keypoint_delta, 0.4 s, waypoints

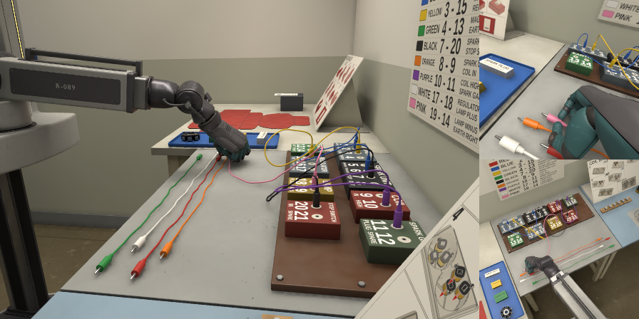R -26 312 996, -5 90 43, 97 15 -18, 0, tips 19 36 105, 19 56 103, 7 34 82, -8 30 74, -17 31 65. Base. Camera 314, -1 30 95, 100 2 0

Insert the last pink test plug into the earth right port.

R499479501501500499501500499t499504497i501496498m500498494r500498494l501499496 B500500500
